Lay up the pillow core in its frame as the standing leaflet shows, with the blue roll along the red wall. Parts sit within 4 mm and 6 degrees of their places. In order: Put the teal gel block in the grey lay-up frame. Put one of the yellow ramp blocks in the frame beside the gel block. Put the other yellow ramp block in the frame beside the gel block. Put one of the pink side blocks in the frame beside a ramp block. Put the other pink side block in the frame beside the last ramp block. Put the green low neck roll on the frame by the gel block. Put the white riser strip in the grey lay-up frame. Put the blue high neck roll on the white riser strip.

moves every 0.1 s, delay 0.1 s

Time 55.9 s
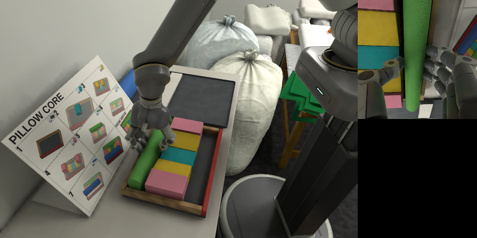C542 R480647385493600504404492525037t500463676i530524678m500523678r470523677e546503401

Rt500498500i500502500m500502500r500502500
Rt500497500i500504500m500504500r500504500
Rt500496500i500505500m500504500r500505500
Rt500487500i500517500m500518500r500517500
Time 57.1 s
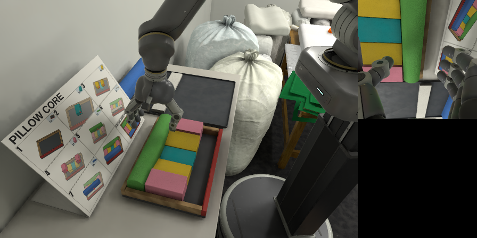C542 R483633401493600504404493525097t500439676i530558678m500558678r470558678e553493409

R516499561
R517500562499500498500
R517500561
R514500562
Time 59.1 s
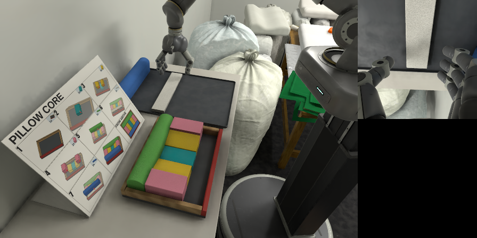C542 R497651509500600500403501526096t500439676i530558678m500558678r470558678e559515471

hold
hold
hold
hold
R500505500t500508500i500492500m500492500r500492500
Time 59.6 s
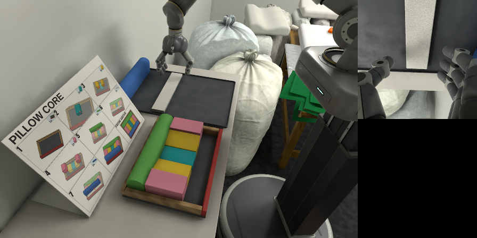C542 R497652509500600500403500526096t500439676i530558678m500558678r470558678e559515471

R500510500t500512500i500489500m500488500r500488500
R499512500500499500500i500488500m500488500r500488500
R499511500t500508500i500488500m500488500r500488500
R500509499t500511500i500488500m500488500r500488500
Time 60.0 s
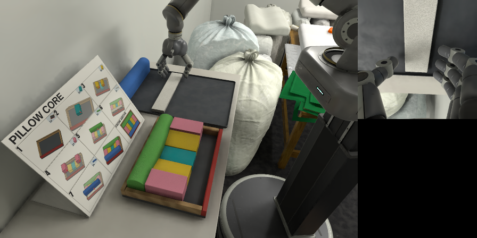C542 R497656509500600500403500525075t500449676i530548678m500548678r470547678e558517472

R500506500t500511500i500488500m500488500r500488500
R500503500t500512500i500488500m500488500r500488500
Rt500512500i500487500m500487500r500488500
Rt500504500i500499500m500494500r500495500
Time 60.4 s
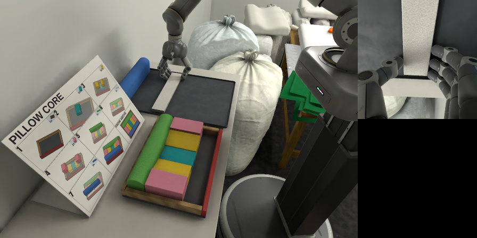C542 R497658509500600500403500525052t500459676i530535679m500534678r470534678e557519473

Rt500503499i500499499m500500499r500500499
Rt500507498i500499499m500500499r500500499
R500498500t500509498i500497499m500498499r500498499
R500488500m500497499
R500476500t500508498i500495499m500495499r500495499
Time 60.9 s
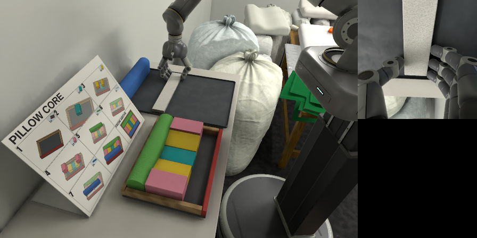C542 R497658509500600500403500525049t500462676i530534678m500534678r470533678e557519472

R500462500i500494499m500494499r500494499
R501455498
R506459487
R512469474
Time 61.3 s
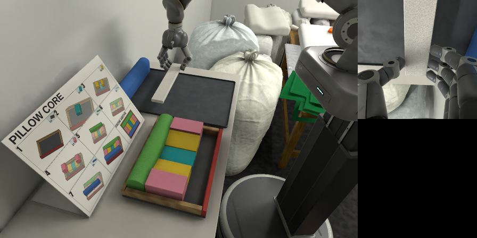C542 R497643509500600500403500525045t500463675i530532678m500532678r470532678e561509469

R518481459
R523491448t500507499i500496499m500496499
R525497444
R525499444
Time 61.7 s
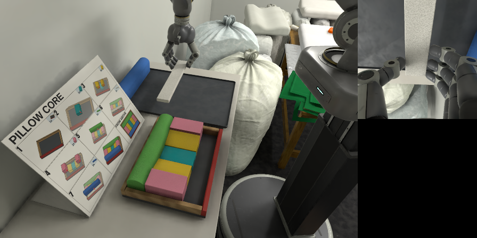C542 R505633492500600500403499525043t500464675i530531678m500531678r470530678e567494459

R525500443
R525500443e510482476
R525500443t500506499i500495499m500496499r500496499
R526500444
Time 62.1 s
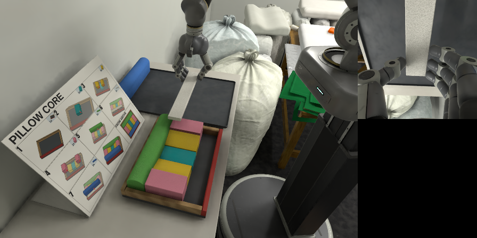C542 R516633466500600501403499525042t500465675i530531678m500530678r470530678e572484447

R525500443
R525501444
R524503446
R522506451
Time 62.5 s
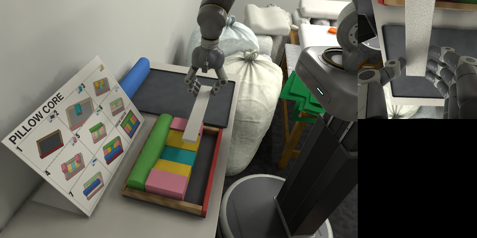C542 R528633441500600501403500525041t500466675i530529678m500529678r470529677e575478434

R516511465
R510513478
R505509490
R501505498
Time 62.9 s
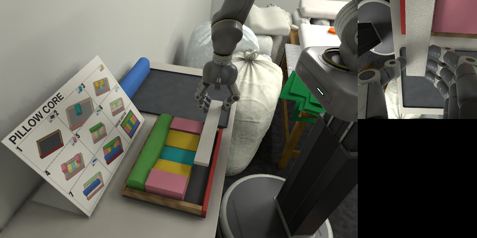C542 R535638424500600501403500525040t500466675i530529678m500529677r470529677e573477424

R500502500
hold
hold
hold
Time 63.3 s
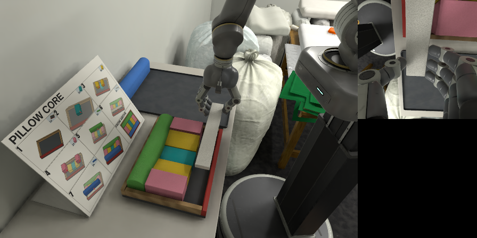C542 R536639424500600500403500525040t500466675i530529678m500529677r470529677e572478424

hold
R498503500501500500500
R497507500502500500500
R498511499503500499500
R499513498505500499500
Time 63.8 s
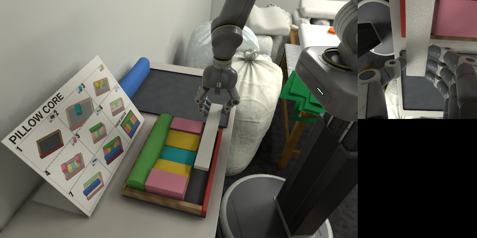C542 R535640424500600501403500525040t500466675i530529678m500529677r470529677e570479423

R499512497505500499500
R499511496504500499500
R499508497504500499500
R499506497503500500500
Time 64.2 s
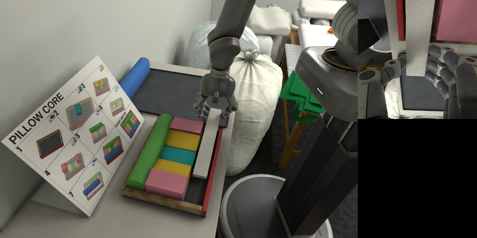C542 R535646423502600508403500526040t500466675i530529678m500529677r470529677e564483415

R500504497502500500500
R501503499
R500501500501500500500
hold
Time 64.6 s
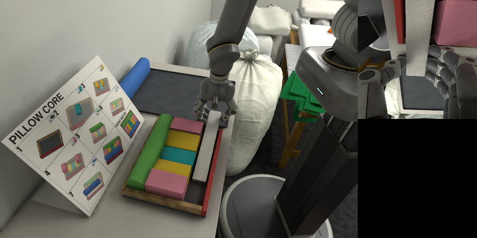C542 R535648422503599511403500526040t500466675i530529678m500529677r470529677e561485410

hold
hold
Rt500503500i500498500m500498500r500498500
R500499500t500499500i500499500m500499500r500499500
Rt500498500i500502500m500502500r500502500
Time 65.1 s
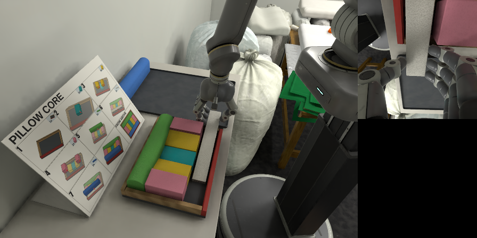C542 R534648422503599512403500526040t500466675i530529678m500529677r470529677e561485409

Rt500497500i500503500m500503500r500503500
Rt500497500i500505500m500505500r500505500
Rt500492500i500510500m500509500r500510500
Rt500484500i500517500m500517500r500517500
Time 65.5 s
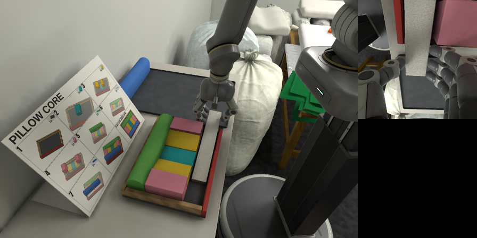C542 R534648422503599512403500526046t500463676i530532678m500532678r470532678e562485409

R501499502t500477500i500523500m500523500r500524500
R503498511500499503500t500482500i500519500m500520500
R506496521499499506500r500512500
R506494528499500509500r500505500
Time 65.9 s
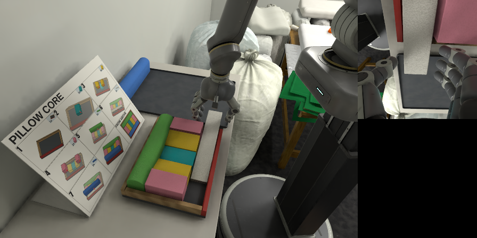C542 R535647424501599512403498525086t500444676i530553678m500553678r470553678e562484410

R502493530499500511500
R490494523499499512500i500501500
R478495516499499512500
R473496510499500512500
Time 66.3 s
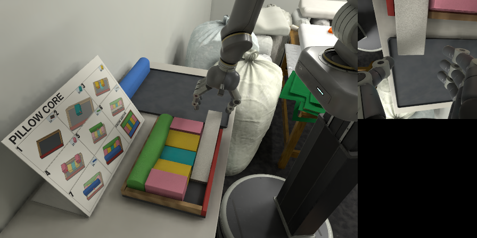C542 R534645435485598510404483524095t500440676i530558678m500558678r470558678e566481417

R474496504499500511500
R480498490500500508500
R487500477500500504500
R491502469
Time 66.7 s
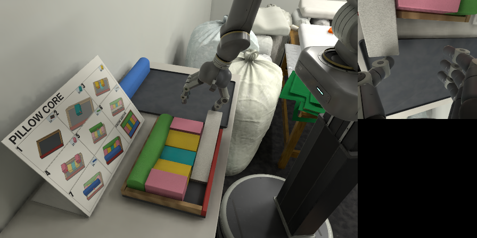C542 R523643436470595508408469524095t500440676i530558678m500558678r470558678e565482417

R492502469
R493502471
R493502473
R494501478
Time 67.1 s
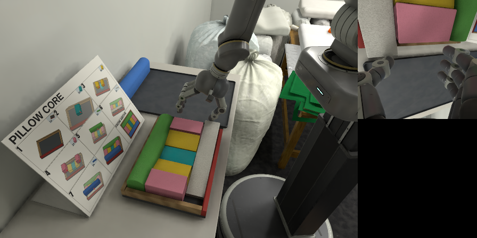C542 R519644423469595508408468524095t500440676i530558678m500558678r470558678e564483405

R496501485
R499501493
hold
hold
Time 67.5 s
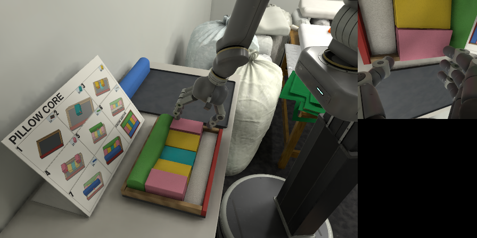C542 R517645416469595509408468524095t500440676i530558678m500558678r470558678e564484399

hold
hold
R500487500
R499475502
R494470513
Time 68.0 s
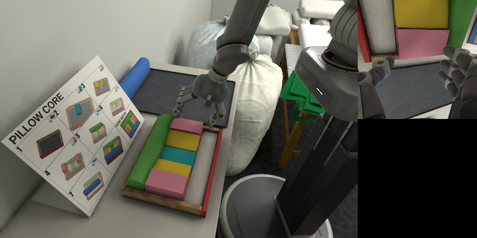C542 R517641416469595508408468524095t500440676i530558678m500558678r470558678e566482400

R488472525
R484482531500500499500
R483493532499500498500
R483497531499500498500
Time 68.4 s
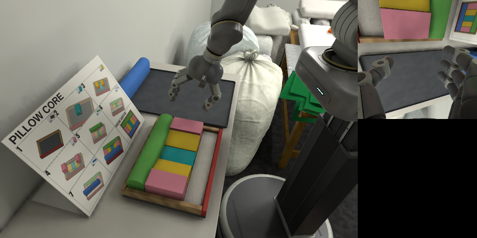C542 R512631427470595508408469524095t500440676i530558678m500558678r470558678e574476411

R480498535500500498500e493506530
R473499544499500498500e489511533
R465500551499500497500e486516539
R459500552499500497500e483520538
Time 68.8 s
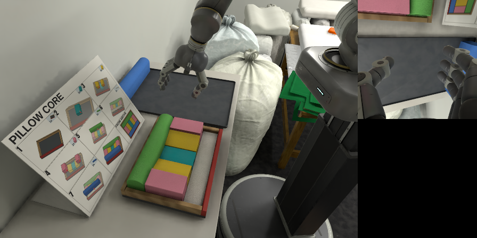C542 R501630444473596507407473525095t500440676i530558678m500558678r470558678e571479426

R456499550499500497500
R453499545499500497500
R452500543499500497500
R452500543499500498500
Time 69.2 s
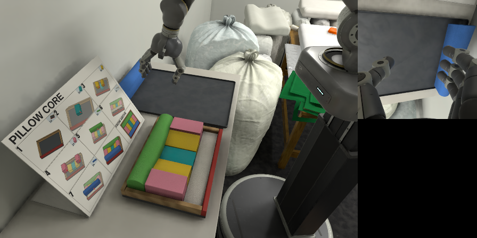C542 R481630466479598505405479525095t500440676i530558678m500558678r470558678e562489441

R453500542500500499500
R456501538500500499500
R460502534
R468505527
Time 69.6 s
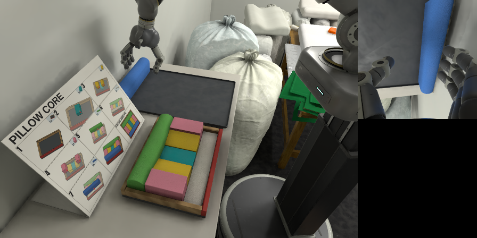C542 R461631484483599504405483525095t500440676i530558678m500558678r470558678e551506451

R478507520501500501500
R489506509
R496504502
hold
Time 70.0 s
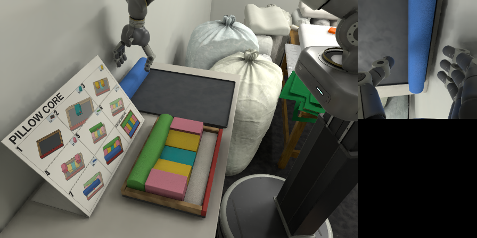C542 R453634491484599504405483525095t500440676i530558678m500558678r470558678e545519455

hold
hold
hold
hold
R498512500500501500500t500509500i500492500m500491500r500491500
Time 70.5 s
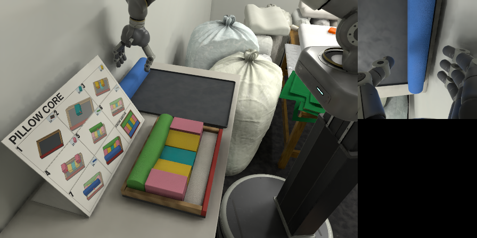C542 R453634491483598504405482525095t500440676i530558678m500558678r470558678e545519454

R495525501t500512500i500488500m500487500r500488500
R493532502i500488500r500488500
R493530503t500511500i500488500m500488500r500488500
R496524502t500511500i500488500m500488500r500488500
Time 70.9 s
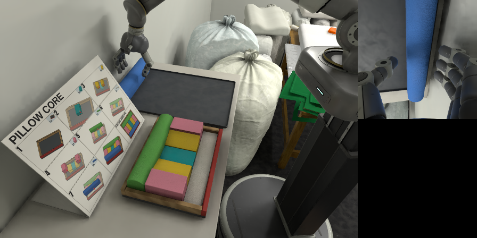C542 R451643491483598504405483525076t500449676i530548678m500548678r470548678e542526455

R497516501t500511500i500488500m500488500r500488500
R498508500t500512500i500488500m500488500r500488500
Rt500512500i500488500m500488500r500488500
Rt500501500i500499500m500501500r500500499
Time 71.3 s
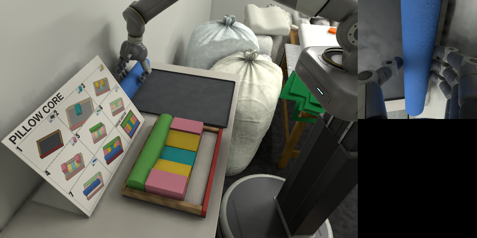C542 R449651492483598504405482525053t500460676i530536678m500535678r470536678e540533456

Rt500504498i500500499m500500499r500500499
Rt500508498i500499499m500499499r500499499
R500498500t500510498i500496499m500496499r500496500
R500487500r500496499
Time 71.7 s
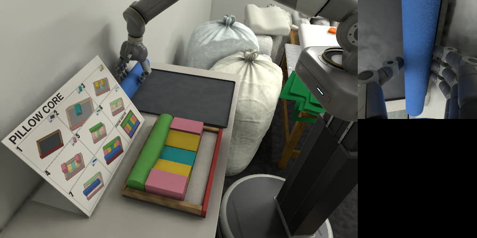C542 R449651492483598504405482525050t500461676i530535678m500535678r470535678e540533456

R500473500t500509498i500494499m500494499r500494499
R501459500t500509498i500493499m500493499r500493499
R504451498
R518457492t500509498
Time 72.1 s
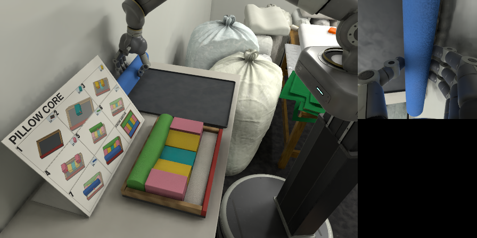C542 R449640492482598505405482525046t500464675i530533678m500533678r470533678e542526455

R534470484
R545484479
R551494476
R553499471
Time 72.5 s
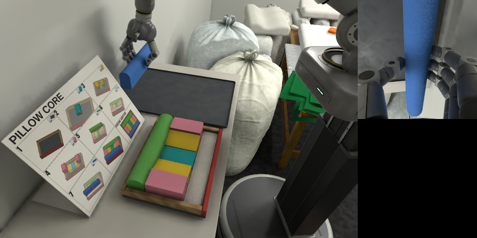C542 R463626486482598505405481525043t500465675i530531678m500531678r470531678e552505451

R553500466t500509498i500495499m500495499r500495499
R549500458
R544500451500500499500
R536500446
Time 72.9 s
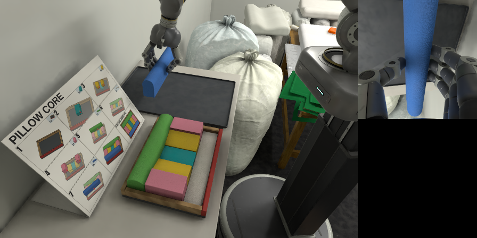C542 R486626471482598505405481525042t500466675i530530678m500530678r470530678e564488443

R528500441
R522500438500500500500
R520500437
R520500437
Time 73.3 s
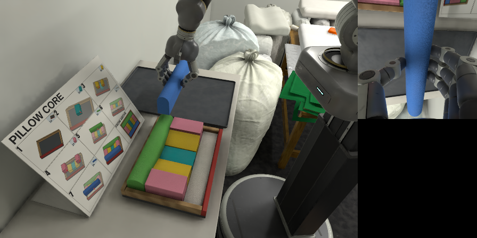C542 R499626445481598505405480525041t500466675i530530678m500530677r470530678e571479428

R519500438
R518500439
R518500439e510495471
R518500441e510496476
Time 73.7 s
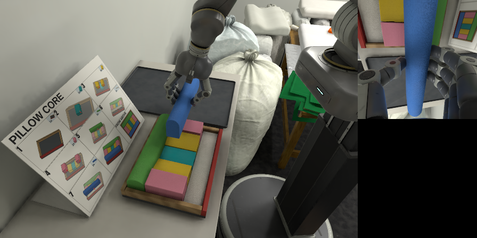C542 R508626417481598506405480526040t500466675i530530678m500530677r470530678e575475411

R518500443e510497473
R518502443e509499469
R517505443e507502468
R515508450e504504470
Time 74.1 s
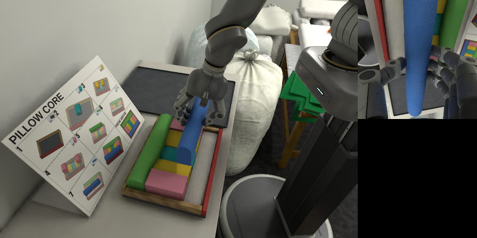C542 R516626391481598506405480526040t500466675i530530678m500530677r470530678e580474398

R511511465e500506476
R506511480499500501500e497506484
R502507493e497504493
R500503499e498502499
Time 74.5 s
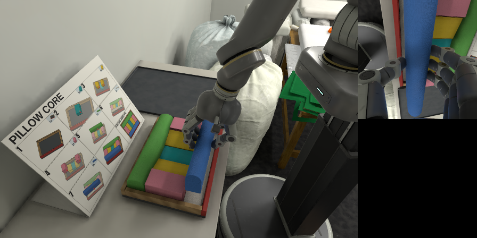C542 R521631374481598506405480526040t500466675i530530678m500530677r470530678e580477387

Re498501501
hold
hold
hold
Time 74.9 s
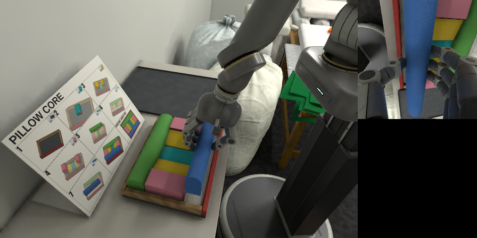C542 R521631374481598505405480526040t500466675i530530678m500530677r470530678e580477387

hold
R503505501
R504511502498499501500
R503515502497499501500
R501516501
